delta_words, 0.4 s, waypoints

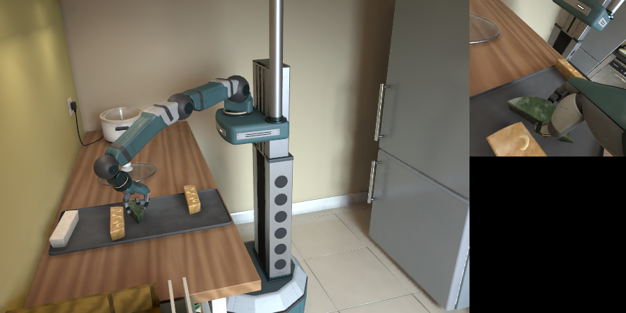R -377 677 1185, -20 97 12, 82 10 56, 24, tips 14 19 124, 15 72 125, 6 44 69. Base. Camera 711, -1 38 92, 100 4 0

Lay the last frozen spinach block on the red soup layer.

R right 8 away 5 tipaway 2 cw 3 tipleft 1 close 15t501520496i502481495m500500496
